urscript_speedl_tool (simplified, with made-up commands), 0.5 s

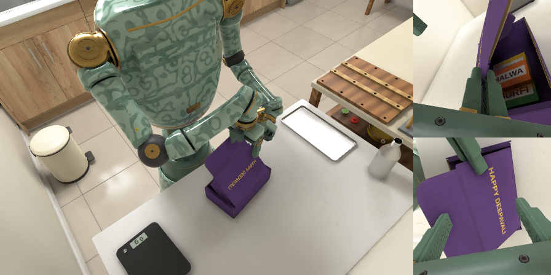R 70 782 595, 0 100 0, 73 0 -69, 84. L 105 867 629, -44 26 -86, -47 75 46, 5. Base. Camera 1001, -6 77 63, 100 7 0

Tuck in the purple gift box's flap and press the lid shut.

right: speedl(in_tool([-0.001, -0.031, 0.054, 0.00, 0.00, 0.00]), a=5)
right: rq_move(60)
left: speedl(in_tool([0.000, 0.000, 0.000, 0.00, 0.00, 0.00]), a=5)
left: rq_move(255)
set_base([0.000, 0.000, 0.000])
